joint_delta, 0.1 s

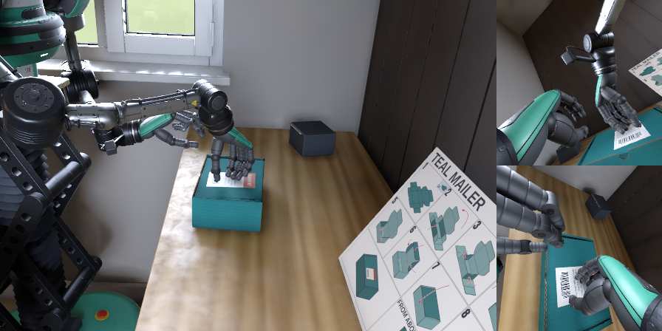R joints 52 22 -60 76 60 -65 -17, 517 -30 936, -8 -14 -99, 51 85 -16, 31, tips 15 24 124, 21 71 126, 4 70 126, -12 69 122, -28 72 109. L joints 0 13 -54 101 -94 -67 98, 436 30 997, 87 16 -46, -44 -14 -89, 16, tips 15 -31 124, 23 -62 125, 6 -62 125, -10 -40 66, -22 -39 60. Torso joints 394. Base. Camera 677 -979 1419, -10 90 -43, 99 13 5

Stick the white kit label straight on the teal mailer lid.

R502508501519500483511499t500501499i500499500l500500500 L500499499500499499499501t500500500i500500500m500501500r500500499l500500500
